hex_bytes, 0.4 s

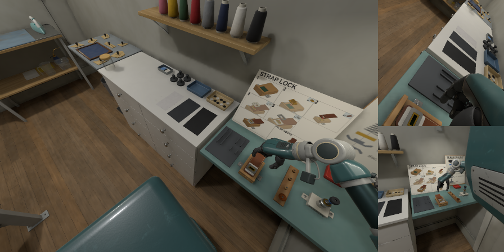R 297 541 244, -2 100 2, -74 -2 67, 39, tips 15 9 125, 15 84 126, 6 43 75, -10 40 66, -21 39 60. Base. Camera 656, 0 79 61, 100 0 0

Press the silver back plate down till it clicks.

done
